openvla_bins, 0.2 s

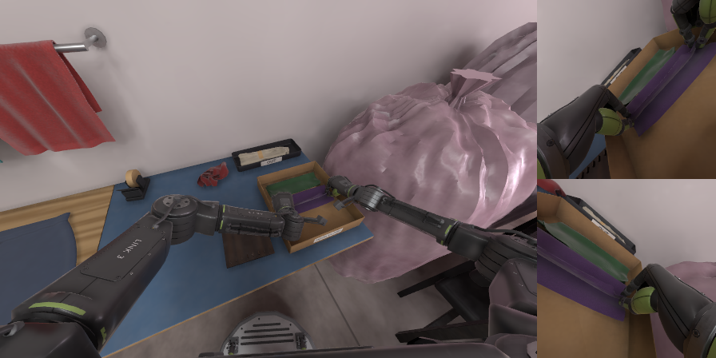R 261 58 784, -11 41 91, -32 -88 36, 0, tips 15 39 125, 17 54 126, 6 45 63, -10 43 56, -22 42 51. L 62 116 723, -7 41 91, 2 91 -41, 0, tips 15 -39 125, 17 -52 126, 6 -45 63, -10 -43 56, -22 -42 51. Base. Head -3 46. Camera 1424, 0 -69 -72

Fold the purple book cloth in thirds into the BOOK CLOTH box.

129 131 127 132 128 130 0 128 128 128 128 128 128 128 128 128 128 128 128 128 128 128 129 131 127 134 127 129 1 128 128 128 128 128 128 128 128 128 128 128 128 128 128 128 128 128 128 128 128
